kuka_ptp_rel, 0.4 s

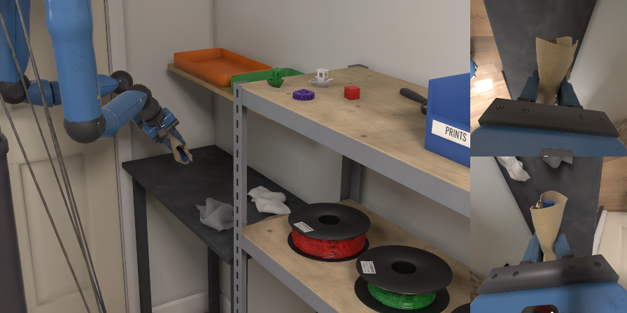R joints -44 -2 95 -21 -63 -39, 457 49 183, 58 12 -81, -81 8 -57, 25. L joints -4 -15 107 8 -58 -96, 466 160 181, 55 -16 -82, 82 -8 57, 36. Torso joints 843. Base. Camera -367 -1725 899, 47 81 -36, 86 -50 0

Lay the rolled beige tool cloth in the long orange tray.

R: PTP_REL {A1 -0.38, A2 1.54, A3 2.47, A4 -0.04, A5 -4.50, A6 -2.22}
R: GRIP(19.2)
L: PTP_REL {A1 2.14, A2 0.44, A3 2.92, A4 2.16, A5 -3.55, A6 -0.94}
L: GRIP(30.7)
